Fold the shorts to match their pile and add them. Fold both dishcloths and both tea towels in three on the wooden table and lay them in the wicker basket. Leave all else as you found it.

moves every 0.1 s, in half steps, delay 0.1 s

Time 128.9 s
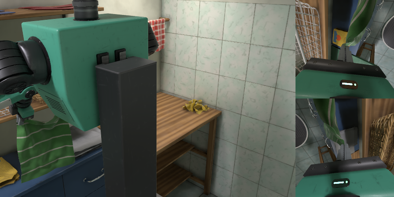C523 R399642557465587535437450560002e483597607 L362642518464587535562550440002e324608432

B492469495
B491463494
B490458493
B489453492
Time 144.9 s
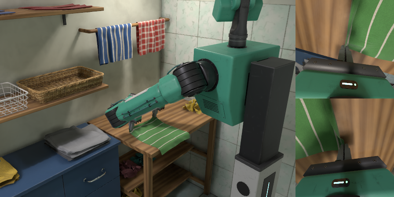C523 R509718690484597516429478567002e607658652 L470718643484598515571522433002e462646544

R512460489508500509500 L509460492508500509500
R514464489508500509500 L510464490508500509500
R517472485508500509500 L513470490508498509500
R519478482507500508500 L516476487508498509500
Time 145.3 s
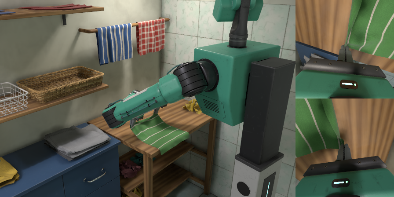C523 R512710687478595522431469565002e615660653 L472710641478595521569531435002e459645540

R524480480507500508500 L518480484507500508500
R524482476508500509500 L521482481507500508500
R529484474508500509500 L522484479508500509500
R531486471507500508500 L523488478508500509500
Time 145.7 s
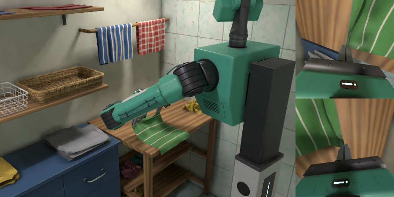C523 R516706683472592527433460563002e625663652 L476706637472592527567539437002e458645536

R530490473507500508500 L524490476508500509500
R530494473508500509500 L524494476508500509500
R531500471510500510500 L526500475508500509500
R531508471510500510500 L527506476510500510500
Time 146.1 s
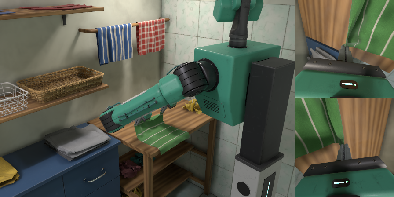C523 R523705677466588533436452560002e635666650 L481705632466588532564547440002e458647532

R531516471510500510500 L529514474511500512500
R531520471511500512500 L529520474511500512500
R530522473511500512500 L527524476510500510500e509518489
R527524473510500510500 L524524476508500512500
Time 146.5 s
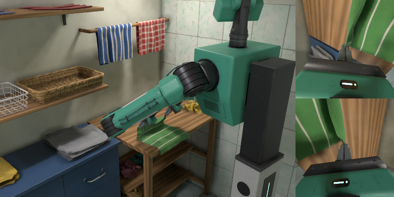C523 R530709670459582539440443556002e646670645 L487708627459582539560557444002e460652528

R524526476508500509500 L520526478508500509500
R522526479506500505500 L519526482505500507500
R519528482505500504500 L518528484503500505500
R518530484503500505500 L515530484505500504500
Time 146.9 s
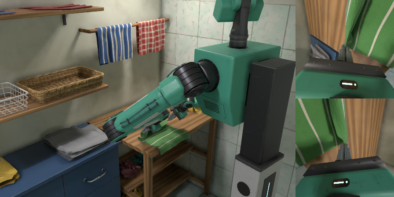C523 R534714665454577544443437553002e653673641 L492714623454577543556563447002e463656526

R517532485503500505500 L513532487505500504500
R513530487505500504500 L512532489505500504500
R509518492 L508518493
R504506495502500501500
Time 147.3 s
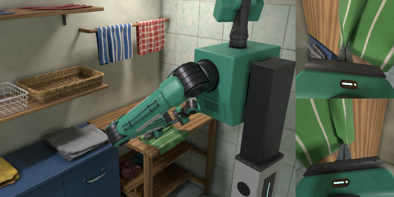C523 R538721663452575546445434551002e657675637 L494721620452575546555566449002e466659524

hold
hold
L501498498
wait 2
R501496498
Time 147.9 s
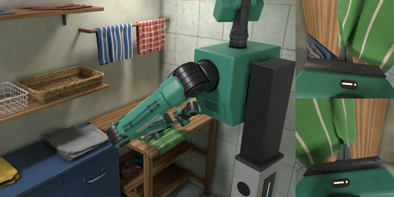C523 R538722663452574546446433551002e657675637 L494722620452575546555566449002e466659524

L501496498
hold
L501498498
hold
L497498500
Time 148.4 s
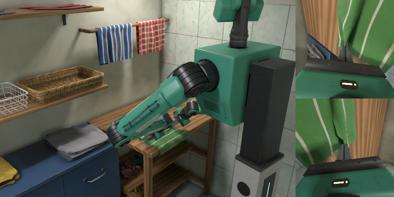C523 R538721663452574546446433551002e657675637 L494721620452575546555566449002e466659524

R500500500 L492494504
R500502500 L488492506
R501504498 L488494506
L488498506
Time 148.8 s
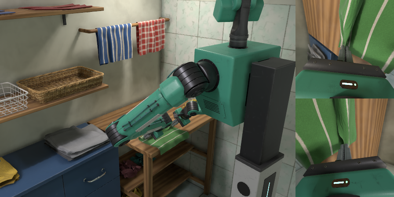C523 R538722663452574546446433551002e657675637 L492720622452575546555566449002e465658524

L489500507
R503500500 L489504507
R504502498 L489508507
L493506505
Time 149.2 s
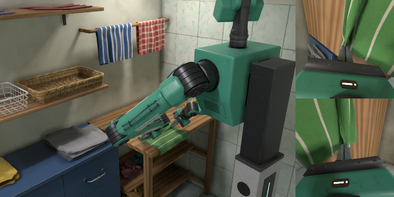C523 R538723662452574546446433551002e657675637 L489722623452575546555566449002e465658525

L497502500
hold
hold
R503496500500502500510 L500496497499500502510
R503494500500502500516 L498494499499500502516
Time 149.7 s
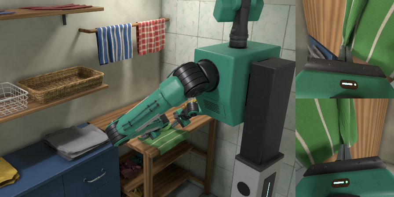C523 R538723662452574546446433551002e657675636 L489722624452575546555566449002e465658525

R503492500 L500494500
R503492497 L504492498502500501518
R508492491 L510492490e497496500
R515492484500500500504 L518494481500500500520
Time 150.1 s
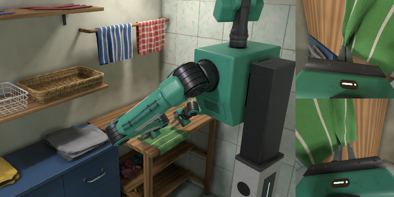C523 R539722662452575546446433551018e658675636 L489721623451574546554567449008e464657525

R522492479 L526494475
R523494478 L531494471
R520492478503500503500 L530492473502500501500
R518488481505500504500 L524490476505500504500
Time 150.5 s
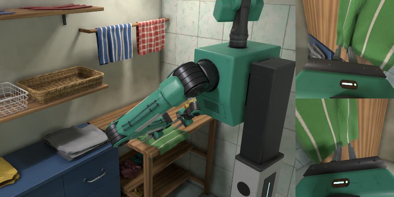C523 R543720658452574546446433551022e662674635 L495720618452575546554567449022e465659522

R515486481503500505500 L521488481505500507500
R513484484503500505503 L519486482503500505503
R511482486505500504500 L519482482503500505500
R508482486505500504500 L517482483503498505500
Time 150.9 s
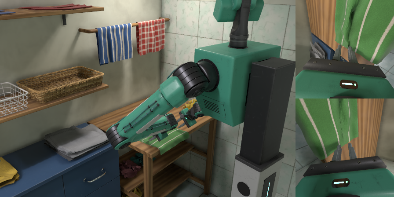C523 R546717654449571549449430549025e666674633 L499717614449571548551570451025e466660520

R505488491 L510488490
L504496495502500501500
R501498498
hold
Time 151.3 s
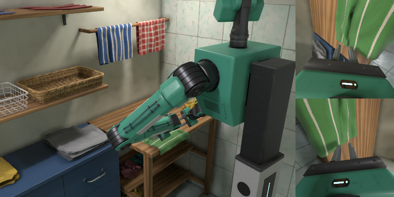C523 R547715653448570550449428548025e667674632 L501715612447569549550572452025e467661520

hold
L501498498
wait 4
R500500497
hold
hold
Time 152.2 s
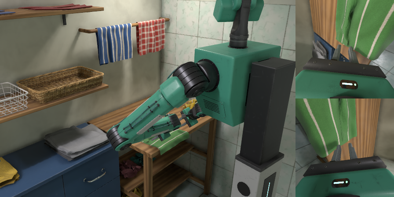C523 R547715653448570550449428548025e667675632 L501715612447569549550572452025e467661520

hold
R521500484510500510505 L526500477508500509505e509510495
R539502467518500519510 L551502453518500519510e524526486
R546502462522500523500 L560502445522500523500e532534482
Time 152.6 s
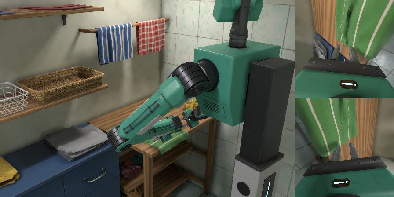C523 R550716650444563554455422543035e674675627 L506716608443562553545578457035e469664519

R542502467522500523505 L553502453521500522505
R534504471520500524500 L541506461521500522500
R530506475520500524507 L535508466521500522506
R527510476522500523500 L530512470522500523500
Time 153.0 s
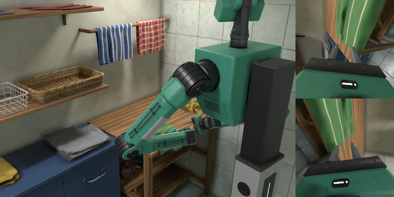C523 R558717643434543562470410530047e685675614 L516717598434543562531590471046e477671516

R526514477524502524507 L526514475524500524507e538530487
R525516479524502524500 L523516478522500523500e546532478
R521520481524500524506 L519520479521500525507e548532472
R514522486524500524500 L514524483523500526500e550530476
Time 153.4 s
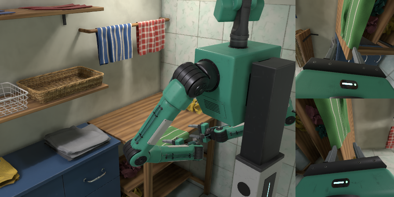C523 R564721638429519568487402513060e688676603 L521721593429518568513598487060e487678511

R510524490524500524500 L509526489522500523500e550528479
R505524494522500523500 L505524494521500522500e548524482
R500526497519500521500 L501526496519500521500e547524486
R498528499519500521500 L501530498518500519500e549522493
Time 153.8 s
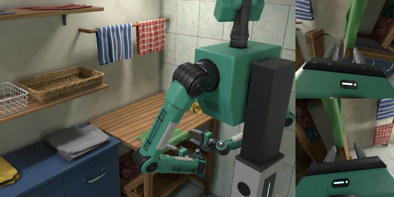C523 R565727637428495569504400496060e682680604 L522727592428494569496600504060e497683507

R500528497518500519500 L500530497516500518500e548520498
R501516498510500510500 L501518498510500510500e531512500
R500504500503500503500 L501506498503500503500
hold
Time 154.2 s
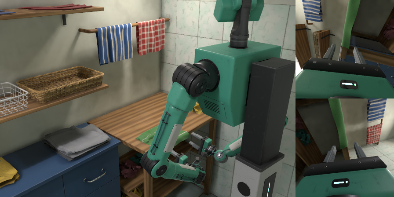C523 R565731637428482568513402488060e676682604 L522731592429483568488598512060e504686507

hold
R490498512 L487498510
R481496526 L474498520
R481494526 L474496520
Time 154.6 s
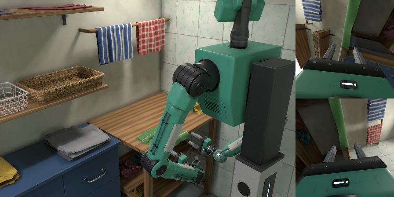C523 R563731640429482568513402488060e674683605 L520731594429483568488599512060e503686508

R488494518 L483494515
R494490508 L492490507
R499486502 L499488502
R501484498 L501486498
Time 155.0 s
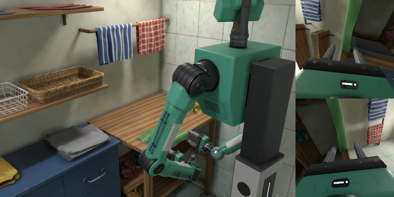C523 R561729643429482568513402488060e674683607 L517729597429483568488599512060e501685508

R501486498 L501484498
R503488497 L501486498
R504490495 L503490497
R505490494 L505490494
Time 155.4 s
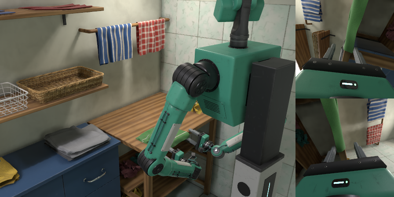C523 R561727643429483568513402488060e675682607 L517727597429483568488599512060e500684508

R507490495 L506490492
R505490497 L505490494
R504488495 L504490495
R503488497 L504490495
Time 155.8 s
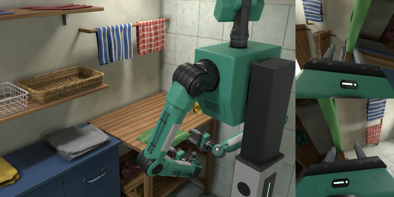C523 R562725642429483568513402488060e677681607 L518725596429483568488599512060e499684507

R503488497 L503490497
L503492497
hold
hold
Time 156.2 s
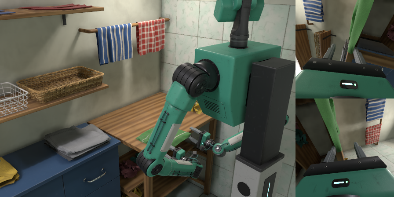C523 R563723642429483568513402488060e678681607 L519724595429483568488599512060e499684506

hold
R504494495501500498497 L503496497499498502497
R505492494 L505494494499498502495
R505494494500500500495 L507494495e505502491
R504496495500500500491 L504494495500500500492e505502491
